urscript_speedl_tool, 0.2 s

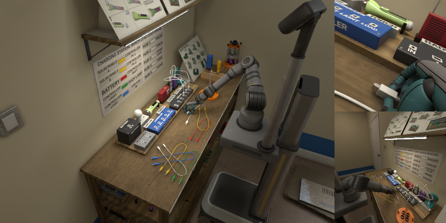R 143 1002 1312, -20 91 -36, -88 0 48, 0, tips 13 30 90, 16 46 92, 6 37 53. Base. Camera 1002, 0 60 80, 100 0 0

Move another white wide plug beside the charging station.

speedl(in_tool([0.000, 0.000, 0.000, 0.00, 0.00, 0.00]), a=5)
rq_move(255)
set_thumb([-0.013, -0.069, 0.038])
set_index([-0.013, 0.063, 0.039])
set_middle([0.000, 0.000, 0.000])
set_base([0.000, 0.000, 0.00])
